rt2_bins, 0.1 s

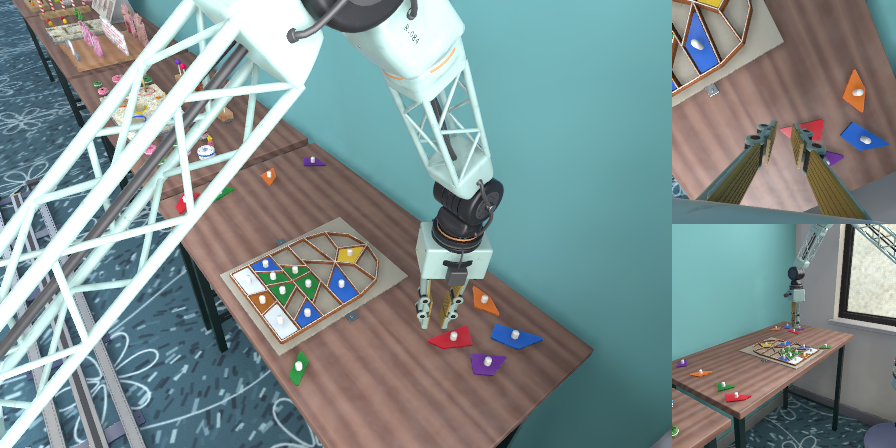R 805 -17 74, -1 1 -100, 81 -59 -2, 29. Base. Camera 278 -363 863, 45 60 -66, 80 -60 0

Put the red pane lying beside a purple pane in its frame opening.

0 135 121 126 129 128 127 212 128 128 128
